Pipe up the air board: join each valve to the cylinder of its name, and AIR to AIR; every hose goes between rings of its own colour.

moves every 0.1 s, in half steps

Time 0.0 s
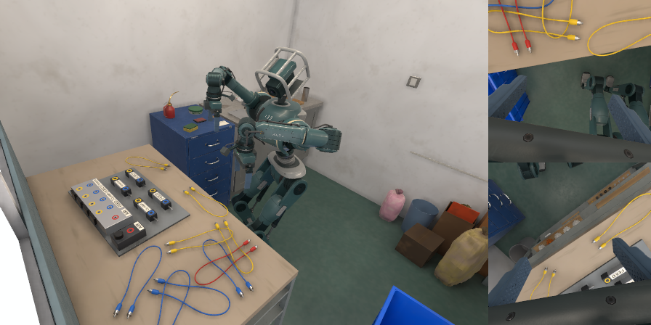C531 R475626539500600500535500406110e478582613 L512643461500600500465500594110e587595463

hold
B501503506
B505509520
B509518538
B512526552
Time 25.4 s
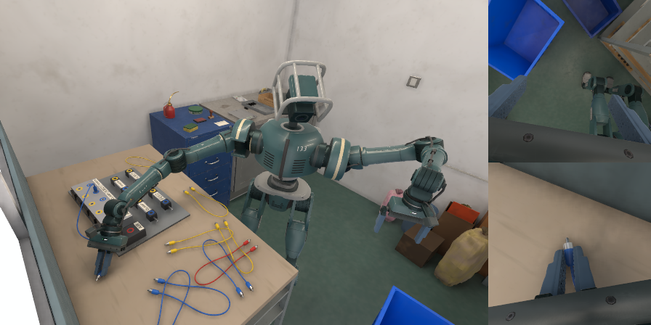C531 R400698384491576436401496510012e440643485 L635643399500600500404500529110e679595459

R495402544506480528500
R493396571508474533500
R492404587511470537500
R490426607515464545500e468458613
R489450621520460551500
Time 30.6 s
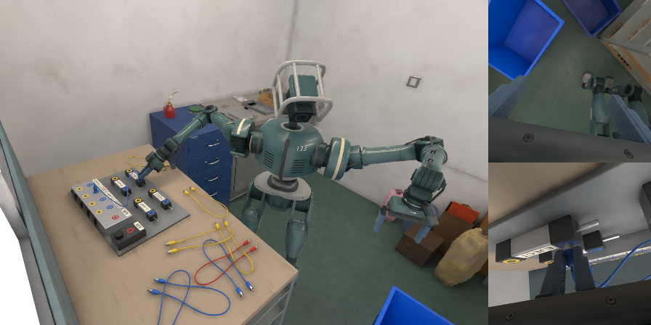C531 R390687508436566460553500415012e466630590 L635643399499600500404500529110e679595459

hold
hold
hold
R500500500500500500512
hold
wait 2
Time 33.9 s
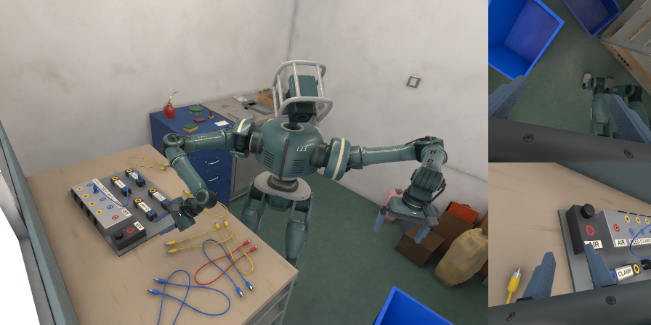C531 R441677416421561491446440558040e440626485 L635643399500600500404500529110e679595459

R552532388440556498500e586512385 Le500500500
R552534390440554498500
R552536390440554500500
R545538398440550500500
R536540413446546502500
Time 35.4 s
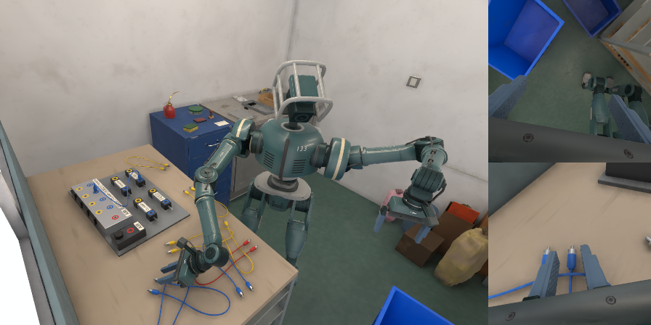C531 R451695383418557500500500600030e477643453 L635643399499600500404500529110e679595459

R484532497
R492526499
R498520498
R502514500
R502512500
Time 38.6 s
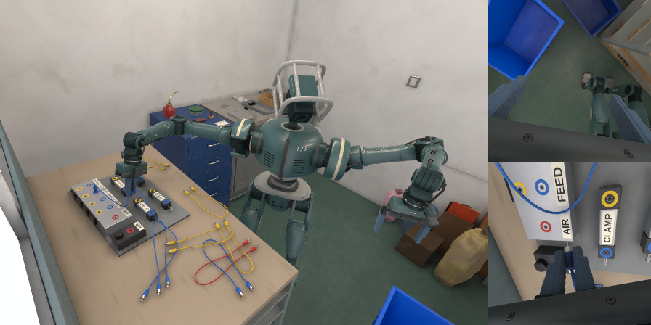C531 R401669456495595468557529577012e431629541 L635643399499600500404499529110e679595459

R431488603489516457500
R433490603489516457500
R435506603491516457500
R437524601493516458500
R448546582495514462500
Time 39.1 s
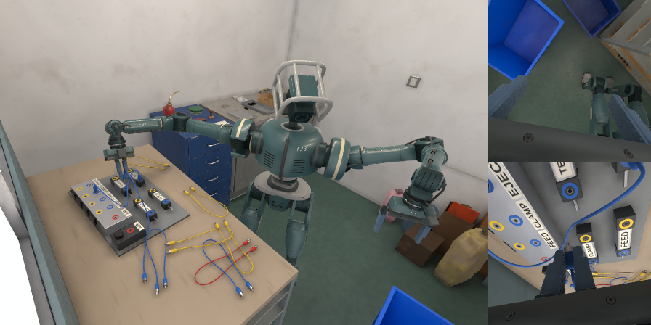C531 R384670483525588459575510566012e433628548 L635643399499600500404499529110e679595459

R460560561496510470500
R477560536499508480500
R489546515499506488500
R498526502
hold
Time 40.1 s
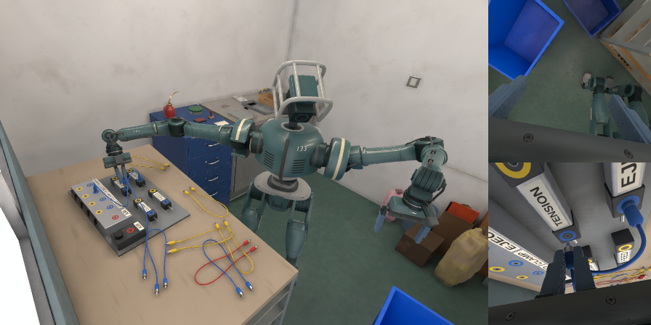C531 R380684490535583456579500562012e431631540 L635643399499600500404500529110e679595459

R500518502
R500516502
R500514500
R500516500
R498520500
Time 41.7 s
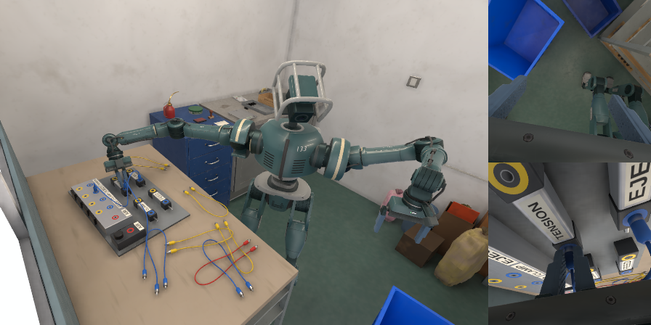C531 R380688490535583456579500562012e431632539 L635643399500600500404500529110e679595459

hold
hold
R500500500500500500500
hold
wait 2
R500500500500500500512
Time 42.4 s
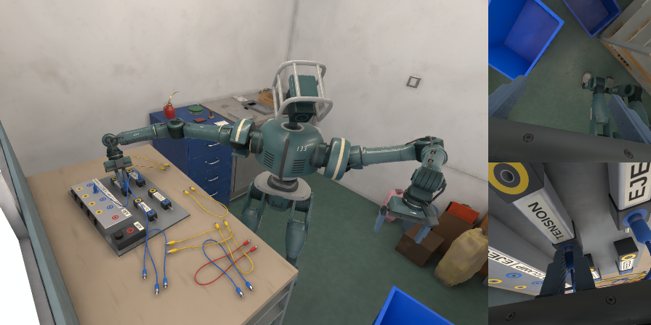C531 R380688490535583456579499562012e430632539 L635643399499600500404500529110e679595459

hold
hold
hold
hold
R500496500
R498492502
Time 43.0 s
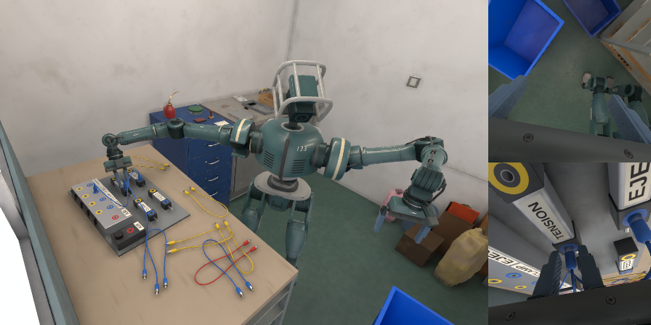C531 R380688490535583456579499562024e430632539 L635643399499600500404500529110e679595459

R496484504
R494478506
R491466511
R487458517
R487450517
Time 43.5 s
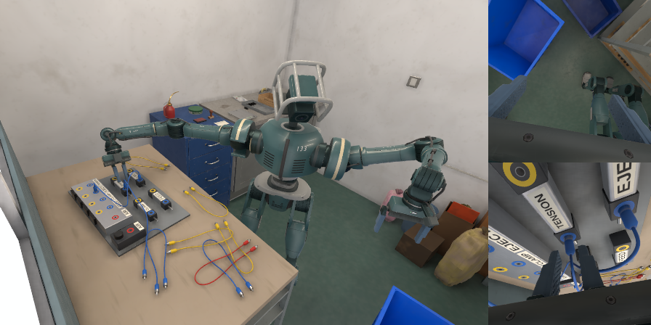C531 R378681492535583456579499562024e430631538 L635643399499600500404500529110e679595459

R487448517500500500516
R491444513
R497442508500498498500
R498448504
R500460500
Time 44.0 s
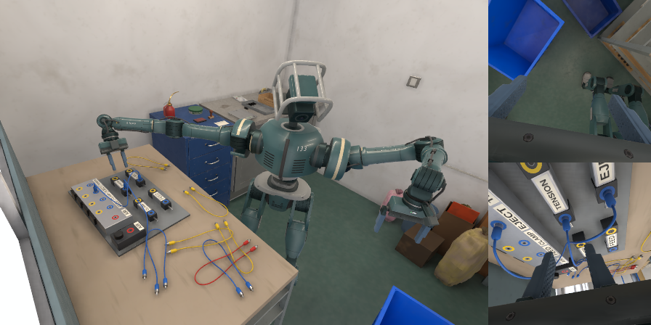C531 R375666495536583456578499562040e429628532 L635643399499600500404500529110e679595459

R500478500
hold
hold
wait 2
B499499501
B496494504
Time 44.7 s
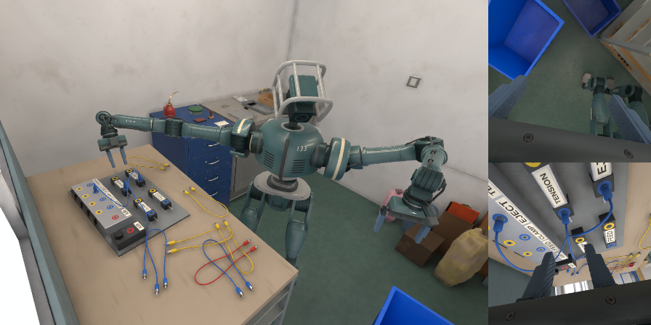C531 R375664495536583457578499562040e429627531 L635643399499600500404499529110e679595460

B491486510
B486478516
R498502502 B482472520
B479468523
B478466524
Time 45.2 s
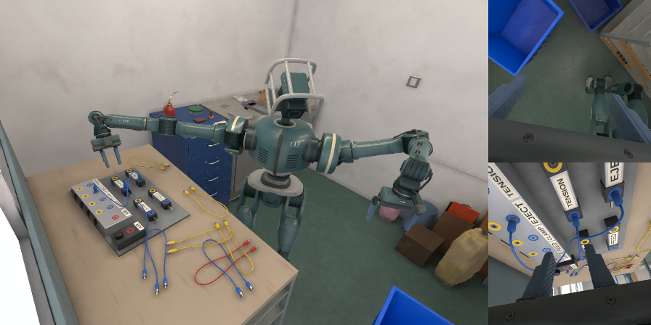C531 R368664494538583459574499567040e420627534 L633643413499600500403499523110e673595476

B479467524
B481470522
B484475518
B488482513
B493490507
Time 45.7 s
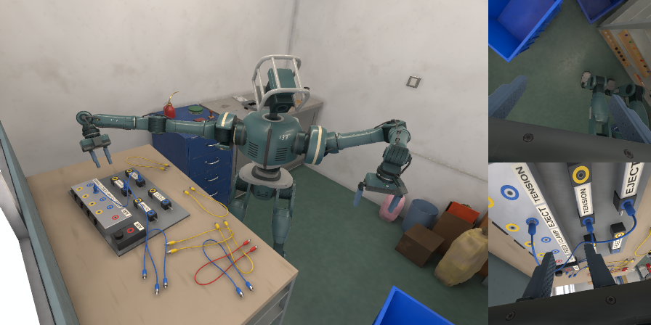C531 R359664493541583462569499572040e408627536 L629643432500600500401500516110e664595497

B496495504
B494493506
B488486512
B481477518
B476470522
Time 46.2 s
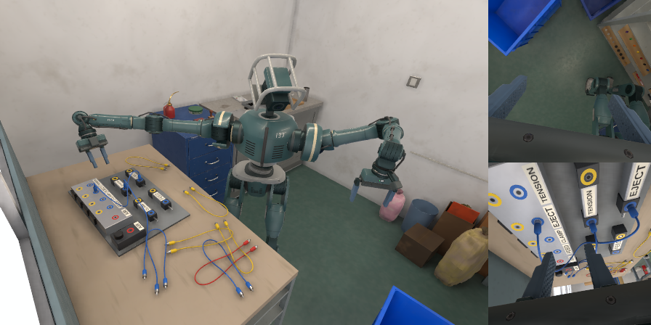C531 R356664493542583463567499574040e403627537 L628643440499600500401499513110e661595507

B473466525
B472466525
B474469524
B478474520
B484480515
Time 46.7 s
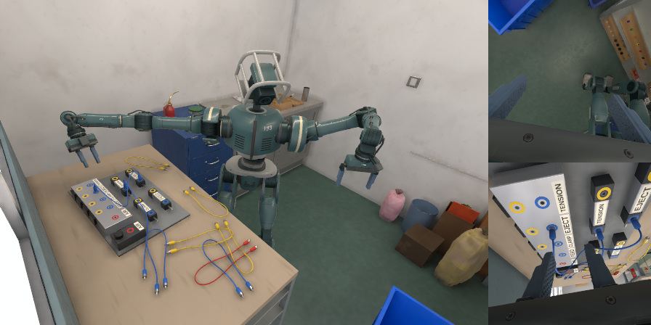C531 R346664493545583467560499580040e390627541 L622643464500600499400500504110e649595533

B491489509
hold
hold
hold
hold
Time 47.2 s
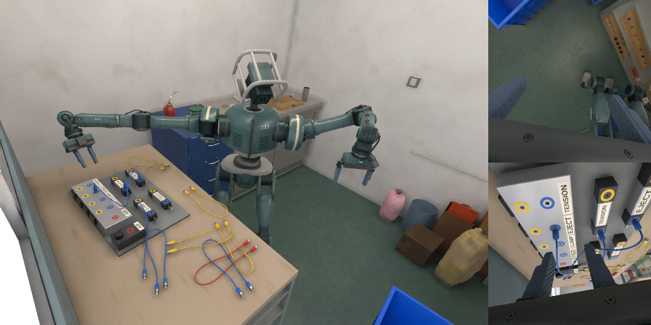C531 R345664492546583468559499581040e387627541 L621643467499600500400499503110e647595537

hold
hold
hold
R505500492490488507500
R516500479479474516500
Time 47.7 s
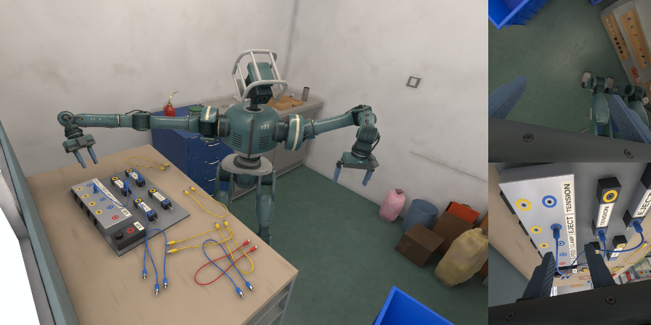C531 R346664491545583467554504584040e387628542 L621643467500600500400500503110e647595537

R539500455470462522500
R563500431466456525500
R582502412462452529500
R589504403458448531500
R591502401458446533500
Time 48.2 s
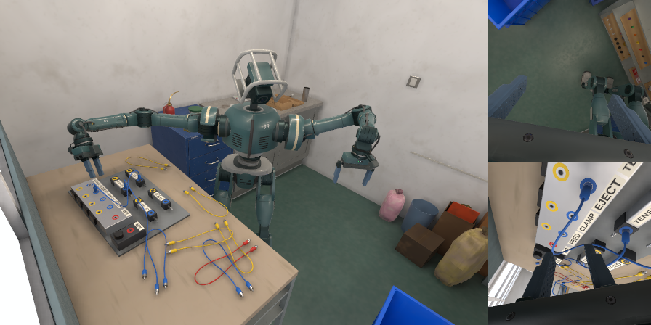C531 R364665471541581458511542590040e386628554 L621643467500600500400500503110e647595537

R591502399458446535500
R591504399459448537500
R589506401461448539500
R589510401461448541500
R591512401463450541500
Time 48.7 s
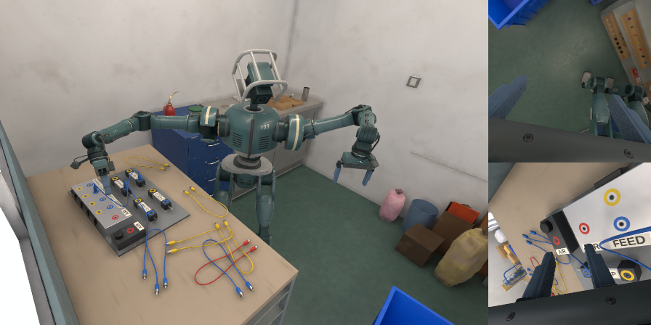C531 R387667445536578448453563562040e386630548 L621643467500600500400500503110e647595537

R589512401463452541500
R589512401463450543500
R589510401465452545500e515508433
R591510401465452547500
R589510403465454549500
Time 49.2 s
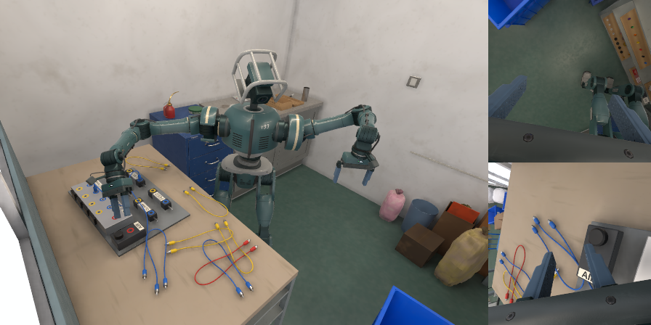C531 R411669420531573439413547513040e390633530 L621643467500600500400500503110e647595537

R587520405467454548500
R580542412471458544500
R572568421475464540500
R557582434479470536500
R546582443480474532500
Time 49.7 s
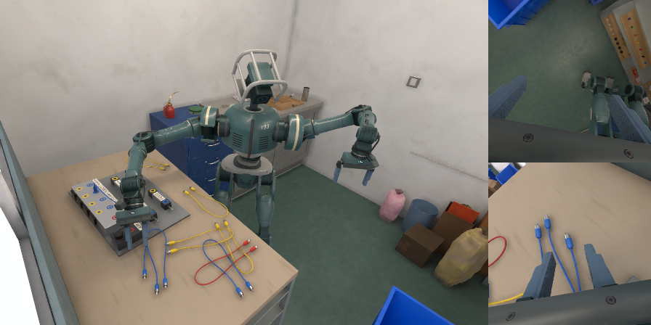C531 R430683399527569432404511474040e400639511 L621643467500600500400500503110e647595537

R529568460486482523500
R514550475491488517500
R501526490495494508500
R500510496
hold
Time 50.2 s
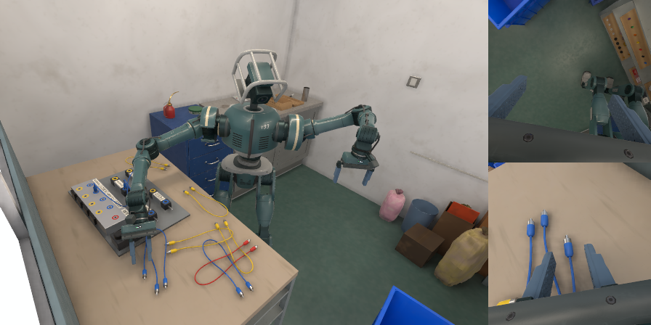C531 R433692394526567430406500465040e405645506 L621643467500600500400500503110e647595537

hold
R507512487502500500485
R514522475
R518530471
R512530477
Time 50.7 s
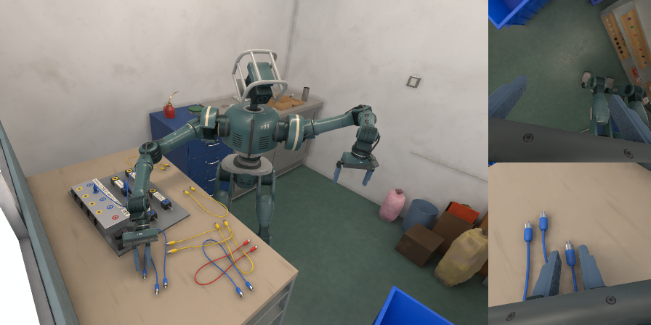C531 R436697390526567431406500465025e409647502 L621643467499600500400500503110e647595537

R507528487
R502522496
R500516500
R500516502
hold
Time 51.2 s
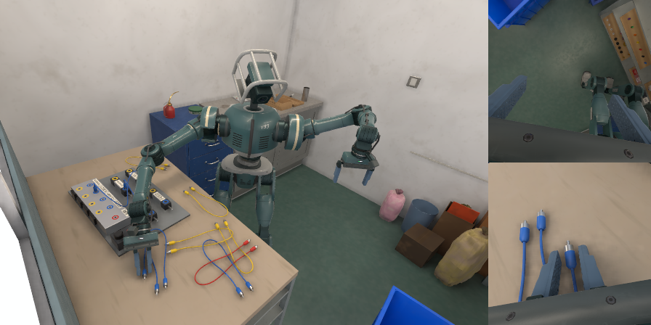C531 R436700389526566430406500466025e412649500 L621643468499600500400499503110e647595537

R500518502502500502475
hold
R498518500
hold
hold
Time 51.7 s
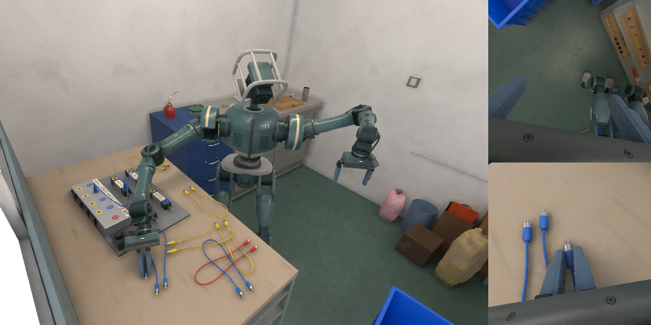C531 R437700389527566430406501465012e412649500 L621643468499600499400499503110e647595537

hold
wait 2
R494496500504506496500
R492472505507512489500
R487434513509520479500
R478404528510524473500
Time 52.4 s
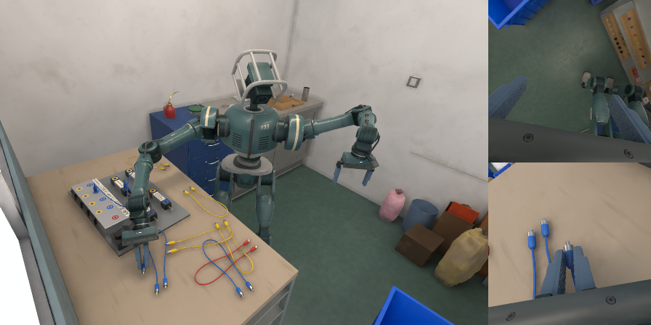C531 R435691390526567430404512475012e409646502 L621643467500600500400500503110e647595537

R461394543514528469500e451450544
R448402554516530467500e448450556
R435418567517536461500
R425438578521542456500
R418462586523546452500
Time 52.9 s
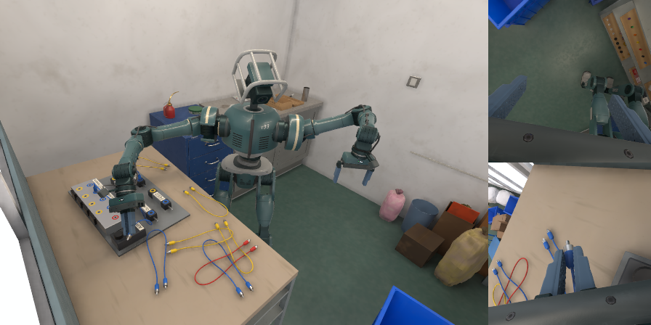C531 R419670407527568432411545510012e396635517 L621643467499600500400499503110e647595537

R412482591522548450500
R411492593524550448500
R409494593524552448500
R410492591524552450500
R410490591524552450500
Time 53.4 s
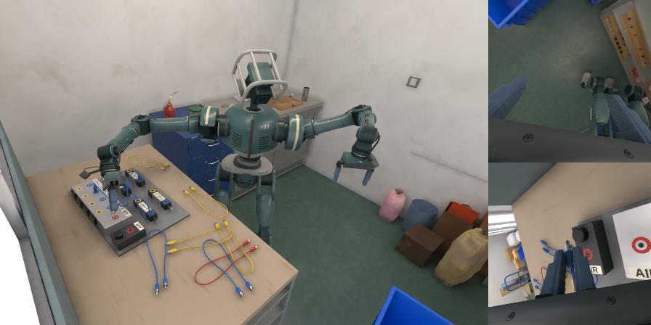C531 R396667431527570434454570555012e387632540 L621643467499600500400499503110e647595537

R410488591524550450500
R411488593524550450500
R411488593527552452500
R411492593527552452500
R410496591525552452500
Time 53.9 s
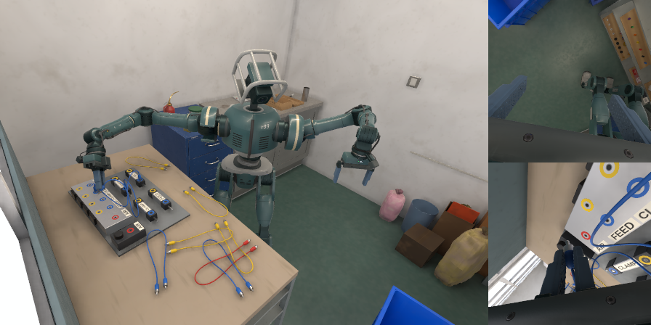C531 R373664455529572437517561577012e386628558 L621643467499600500400499503110e647595537

R410500591525554452500
R411502593527554454500
R411504593527554454500e502500524
R410514591525554454500
R414526586523552456500
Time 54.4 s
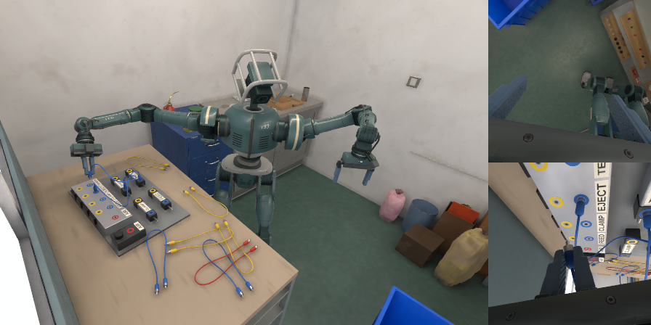C531 R350666479529574439572525564012e387626566 L621643467499600500400499503110e647595537

R429544573523546460500
R446556556520540466500
R470556530515528479500
R487544513509516489500
R498524500504506496500
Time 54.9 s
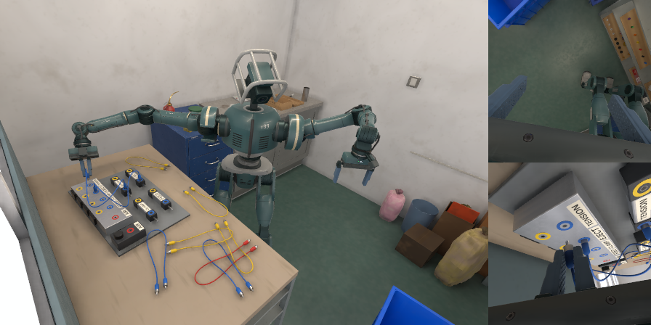C531 R340678489529575441590500544012e387627562 L621643467499600500400499503110e647595537

hold
R500500500
R500500502500500500500
hold
hold
R502510498
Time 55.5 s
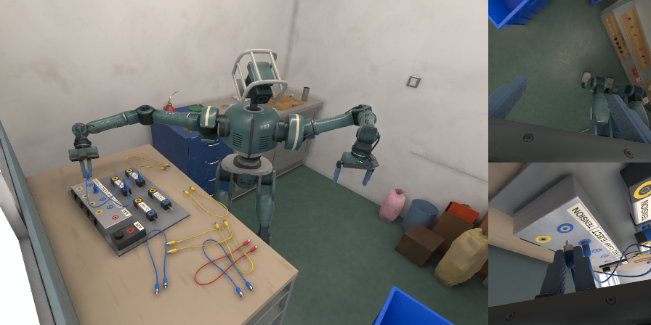C531 R340678489529575441590500544012e387627562 L621643467500600500400500503110e647595537

R502518496
R502522496
R500522498
R500520500
R500518500
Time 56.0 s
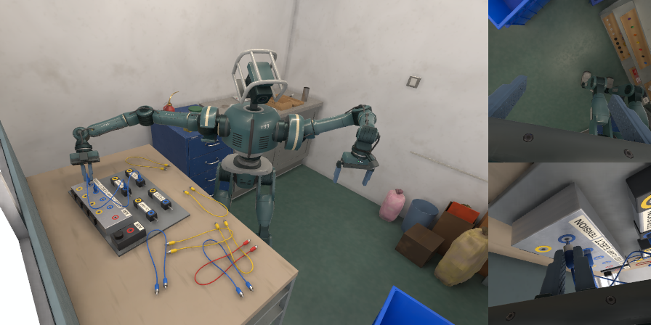C531 R340684489529575441590500544012e387628561 L621643467500600500400500503110e647595537

R500518498
R500524498500500502500
R500536498
R500546498
R500546496
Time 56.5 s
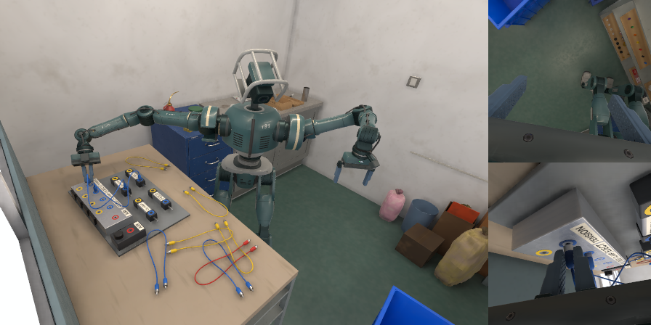C531 R340685489529572437590501543012e386628560 L622643468499600499400499503110e647595537

hold
hold
hold
R500524496
R500512496
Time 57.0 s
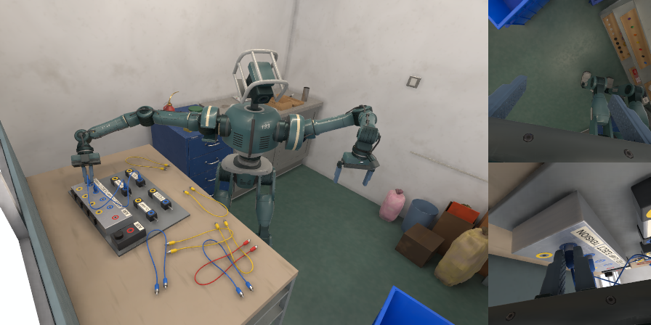C531 R340686489529574439590501543012e386628560 L621643468499600500400499503110e647595537

R502504496
R502498498
R500496498
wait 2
R500500500500500500500
hold
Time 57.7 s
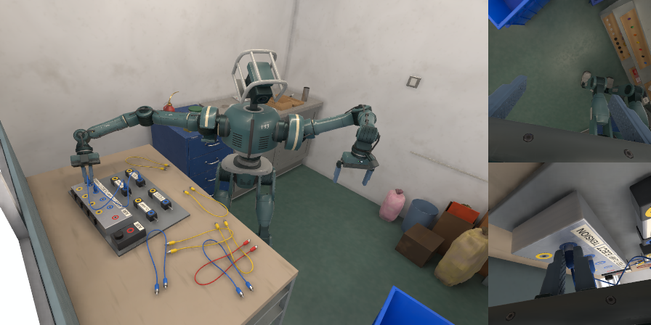C531 R340686489529576441590500544012e386628560 L621643467500600500400500503110e647595537

hold
hold
R500500500500500500512
hold
hold
hold
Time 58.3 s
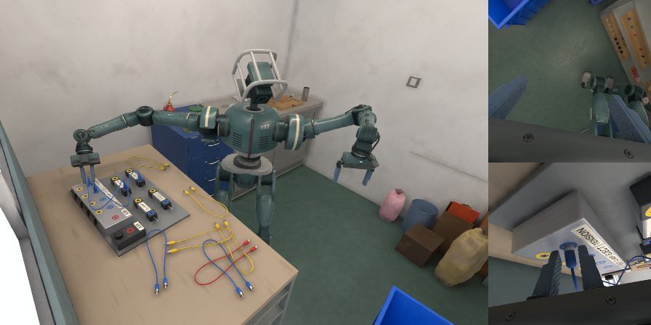C531 R340686489529576441590500544024e386628560 L621643467500600500400500503110e647595537

hold
R500498500
R500492500498500500500
R497480508496498502500
R493468517496496504500
R488456525499494508500
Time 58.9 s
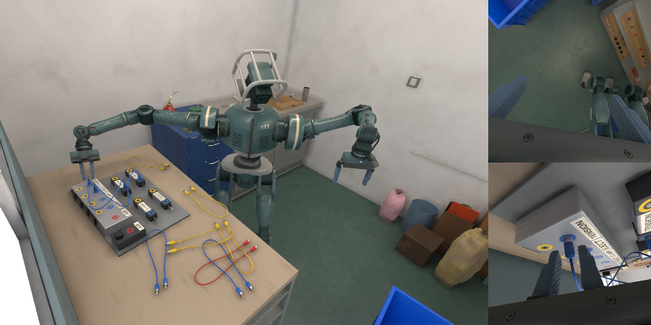C531 R339681491528575440589503546024e387627562 L621643467500600500400500503110e647595537

R488448527499494510500
R505446510495490516500
R527448486494484523518
R553454454492478529500
R573460430491472535500e506492528
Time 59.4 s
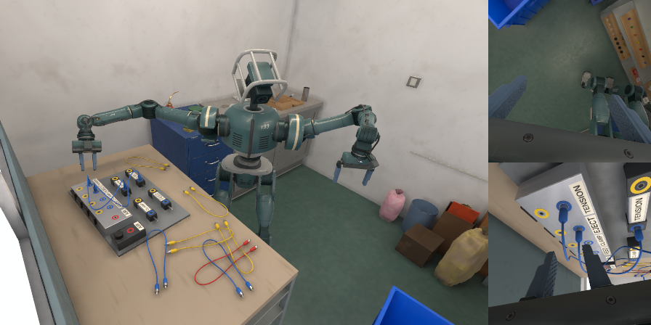C531 R345668487522577440579522557039e388623571 L621643467500600500400500503110e647595537

R586472414489470539500
R592482409489470541500
R594492409491468543500
R593498407491466543500
R593500407491466543500
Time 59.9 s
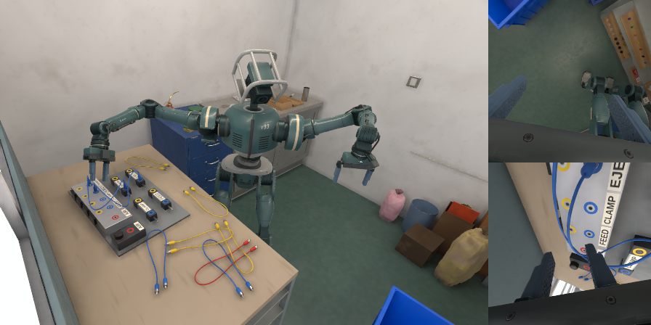C531 R369665464510578438546552572042e388622570 L621643467500600500400500503110e647595537

R594502409493468543500
R594504409495468544500
R591508407495468544500
R591510407497468544500
R592512409499470544500
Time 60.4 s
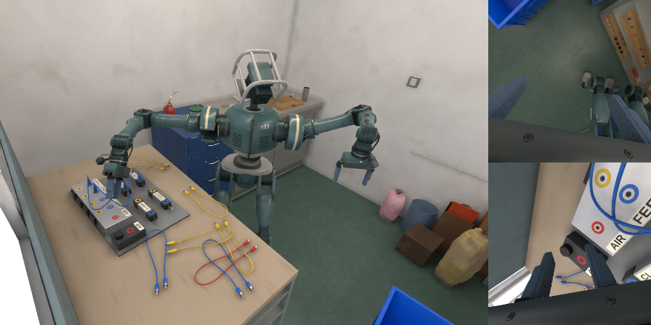C531 R393666440498577436500564577042e386629552 L621643467500600500400500503110e647595537

R594510409499470544500e512538393
R592510409499470544500
R592508409501468546500
R592512409503468546500
R592514409503470546500
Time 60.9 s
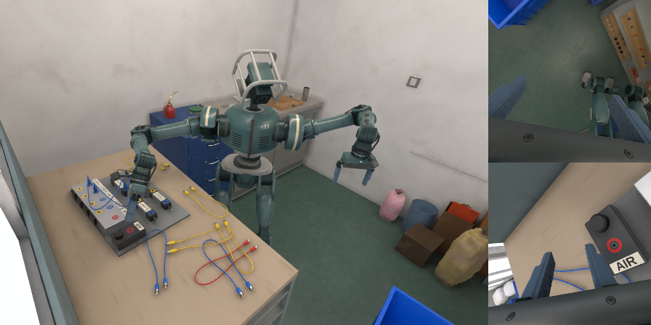C531 R417669416485575435454553571042e393638523 L621643467500600500400500503110e647595537

R590522411505472544500
R590532413505472544500
R588542413507472544500
R586548416507472542500
R584554418507472542500e598504419
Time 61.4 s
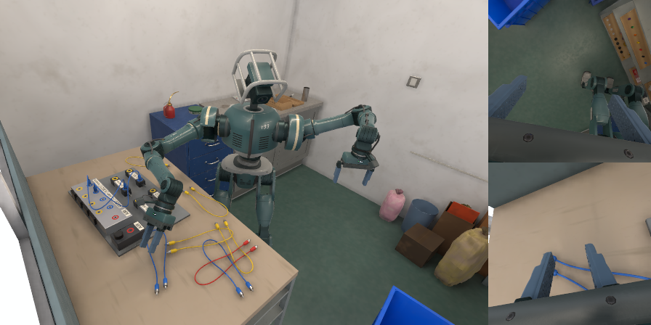C531 R440679393474571434422525558042e413642496 L621643467500600500400500503110e647595537

R575556424509476539500e603506430
R561556431509478535500
R537552451506482528500
R510544471503488518500
R495528486503494508500
